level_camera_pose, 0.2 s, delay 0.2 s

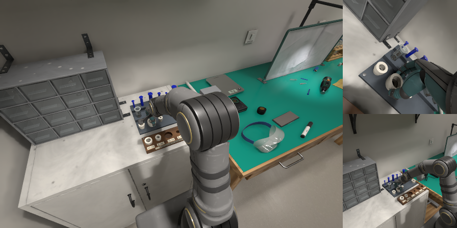R -95 576 511, 0 100 1, -40 0 92, 39, tips 12 13 105, 20 64 105, 5 64 105. Base. Head -24 46. Camera 603, 0 72 69, 100 0 0
R476644378500600501460500592039t500500500i500500500m500500500 B500500500 E500500

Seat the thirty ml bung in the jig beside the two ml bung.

R477641377500600501460500592022t501507499i500497500m500496499
